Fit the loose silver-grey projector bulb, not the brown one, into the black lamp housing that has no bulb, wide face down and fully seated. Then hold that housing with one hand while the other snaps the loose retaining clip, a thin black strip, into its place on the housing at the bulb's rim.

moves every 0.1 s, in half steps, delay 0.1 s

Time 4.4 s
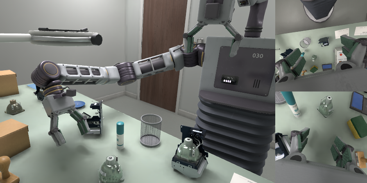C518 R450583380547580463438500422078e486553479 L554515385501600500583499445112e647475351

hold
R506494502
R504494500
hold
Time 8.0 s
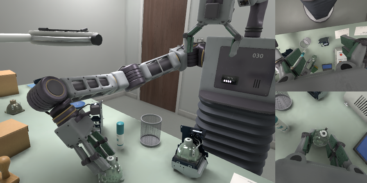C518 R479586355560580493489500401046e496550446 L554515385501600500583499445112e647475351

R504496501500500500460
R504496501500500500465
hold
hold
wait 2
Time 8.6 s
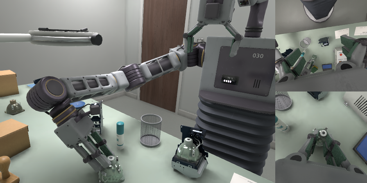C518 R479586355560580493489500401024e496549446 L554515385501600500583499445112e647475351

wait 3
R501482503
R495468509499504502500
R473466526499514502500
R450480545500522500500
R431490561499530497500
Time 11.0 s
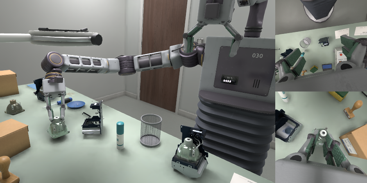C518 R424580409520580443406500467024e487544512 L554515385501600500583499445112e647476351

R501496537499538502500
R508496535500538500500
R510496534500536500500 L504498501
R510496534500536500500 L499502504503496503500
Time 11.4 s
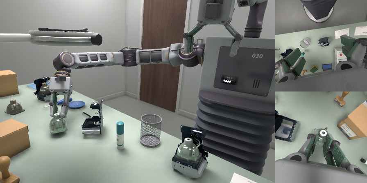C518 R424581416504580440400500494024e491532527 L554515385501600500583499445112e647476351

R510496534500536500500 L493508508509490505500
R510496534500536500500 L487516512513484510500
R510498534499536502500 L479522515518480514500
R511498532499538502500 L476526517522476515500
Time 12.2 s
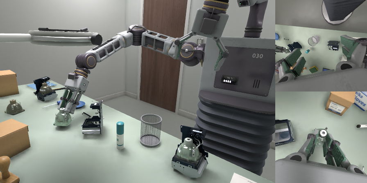C518 R428582430472580447411500546024e501500537 L545524391482596520593523471112e649485344

R511498528500530500500 L474526518524476516500
R507502520500522500500 L474526518524474516500
R506510511500514500500 L473528520523474518500
R504516506 L473528520521474517500
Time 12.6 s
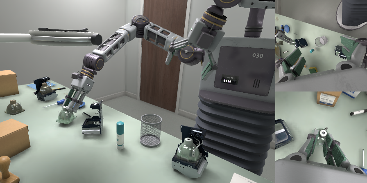C518 R429583435463580453422500562024e503491535 L539530395467589531593536494112e652489341

R503518503500502500525 L474528518521474517500
R504510501 L473526520523474518500
R504500501500500500539 L473526520523474518500
R501494503500494500500 L474526518524474516500
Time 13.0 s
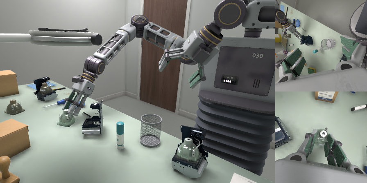C518 R429587435462580454423500564050e503492534 L532537399451579537587546518112e654494338

R499492504500488500500 L474524518522476515500
R499490504500480500500 L476524518519476516500e497500501
R498488506500472500500 L476522518519478516500e496490505
R496486505500468500500 L476522517520478514500e489482511
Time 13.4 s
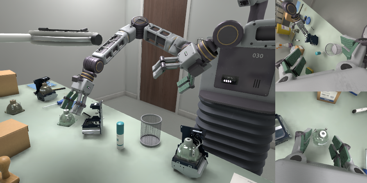C518 R428586435467580450417500555066e503497538 L526542402436567538577550540112e654494338

R494486504500466500500 L474524518521476512500e479456526
R497490503500470500500 L477520515515478510500
R497494501499480502500 L484512513510484506500
R500496500499486502500 L490508509507488505500
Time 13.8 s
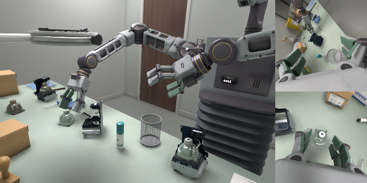C518 R427584436479580444406501535066e502504540 L520547405425556535565550558112e650483345

R502496501502488501500 L496510505506492502500
R502494501500488500500 L497512507506492500500e482498508
R500496500500488500500 L493512506506490500500e482530486
R500496500500488500500 L489508506507488503500e480544479
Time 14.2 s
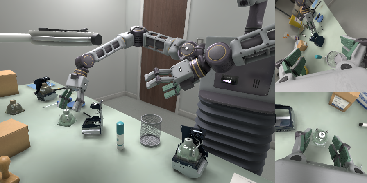C518 R426584436484580442404500527066e501507540 L518550407423554533560547564112e647480348

R497494501500482500500 L479512509510484502500e474566473
R497494503500476500500 L473520513511478500500e465580474
R496496505500472500500 L468526516513474501500e455584483
R497496503500468500500 L463528518514470501500e448588491
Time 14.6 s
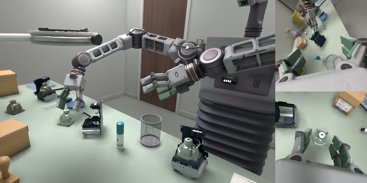C518 R425583436492580440401500513066e499512539 L513554408419552526551543575112e641495343

R495494502500464500500 L460532519517468500500e442592499
R496494500500462500500 L459534518518466498500e441586509
R496496500500462500500 L459536518518466498500e439580519
R496498500500462500500 L458534520518466498500e437570529
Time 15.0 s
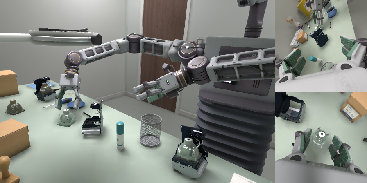C518 R424583437508580440401500487066e495521534 L504561412414550513532532589112e629512344

R494496498500462500500 L458534520518466498500e439554536
R497496497500462500500 L460534521515466499500e438542544
R497498497500464500500 L460532519515468499500e441540548
R498498495500464500500 L463532518516468498500e444538551
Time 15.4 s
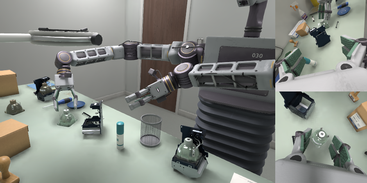C518 R422583436524580445408500460066e490532525 L494569416414550498510521597112e617522352

R498498495500464500500 L466528515513472499500
R498498495502464501500 L478520513509480499500
R500494496502468501500 L488510508506488500500
R501494496500476500500
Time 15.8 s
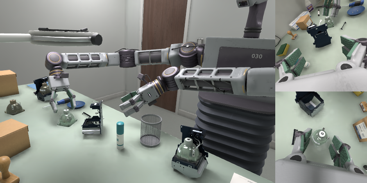C518 R420583435538580453422500438066e486540512 L487574419416552487493512599112e610528359

R503496499500486500500
L504496501500500500500
R504496501
hold
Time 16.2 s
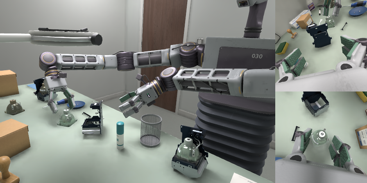C518 R420583435542580457428500431066e485542508 L487575419416552487491511599112e610528360

hold
hold
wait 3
L504494500
hold
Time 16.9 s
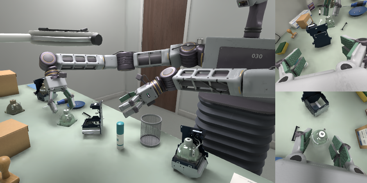C518 R419583435542580456428500431066e485541508 L487575419416552487491511599112e610528360

hold
L504496501
hold
R504498500500500500478 L499500502500500500468
R506504500 L486508499
R509510499499498502500 L469518497500498500500
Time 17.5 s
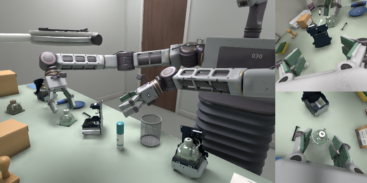C518 R420583435542580456428500431059e485542508 L487575419416552487491511599106e609528361

R509512499 L452528496
R507510498500500500460 L448530497
R506504500500500500460 L457526496
R506502500502500501464 L470518495500500500500
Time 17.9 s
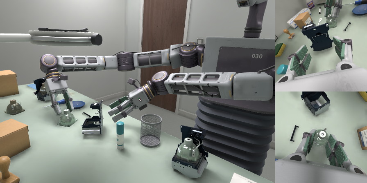C518 R420585434542580456428499431031e485542509 L476581418416553486490511599080e604533367

L478514496
L482510495
L492504499
hold
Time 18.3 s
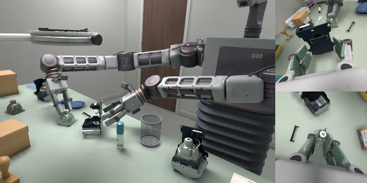C518 R420586434541580456428499431024e485542509 L471585417416553486490511599080e602535370

L502496501500500500460
L502496501500500500460
L502496501500500500460
L504496500500500500460
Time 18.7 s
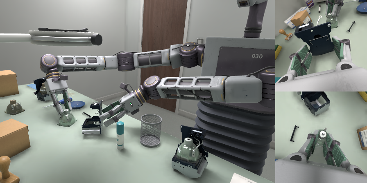C518 R420586434541580456428499431024e485542509 L471585417416553486490511599065e602535371

L504496500500500500490
L502496501500500500490
L502496501500500500490
hold
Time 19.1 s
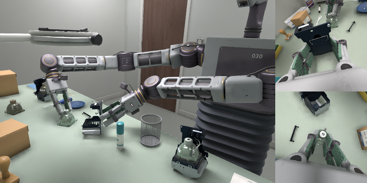C518 R420586434541580456428499431024e485542509 L471585417416553486490511599065e602534371

hold
R506486502 L506484502
R506468502 L512472509500504500500
R516450504500500500500 L527474523499512502500e511480483
R529446509497500501500 L544486536499522502500
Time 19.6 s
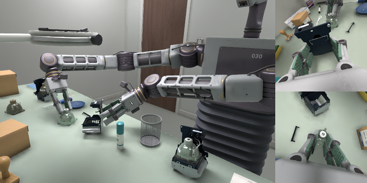C518 R420582434542580457428500431024e485541510 L472582418416553488492511599065e603532368

R544456519495500502500 L553494546499526502500
R557468524493500502500 L555496547500526500500
R563476526493500502500 L552496548500526500500
R563478526493500502500 L549498545500526500500e517490479
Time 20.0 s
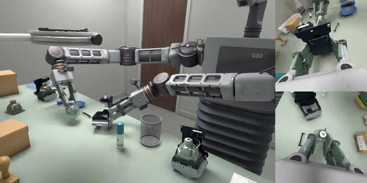C518 R430575438540579455428497431024e490531525 L483581428415553503510511599065e608531362

R565478525493500502500 L540502535500520500500e512492485
R565476525493500502500 L528508522500514500500e504502495
R565476525493500502500e539428548 L515514512e502510501
R563478526493500502500 L507518505e499512502
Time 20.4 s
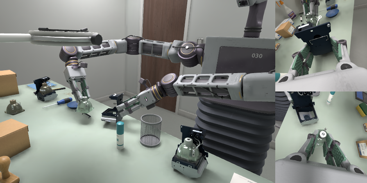C518 R443571443539578451428493431024e498513538 L489582434416553514523511597065e610530359

R553482523495500502500 L504512501
R540484518496500500500
R524488509
hold
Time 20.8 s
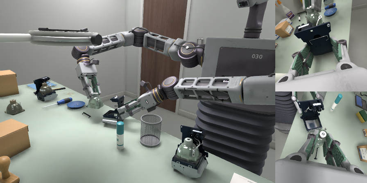C518 R453569447538576448428490432024e505506544 L490585434416553514523511597065e610531359

hold
hold
R504496501499500502500
R506496500
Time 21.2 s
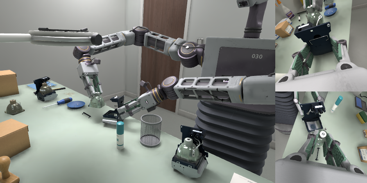C518 R453569447539576448428490432024e505506544 L490585434416553514523511597065e610531359

R519504496
R531514491499500502500
R544520487
R548518486500500504500
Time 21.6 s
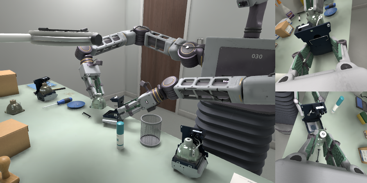C518 R457571446537577448428489432024e506504545 L490585434416553514523511597065e610531359

R550512487500500504500
R547504488500500504500e510482506
R542500491e507484503
R534498494
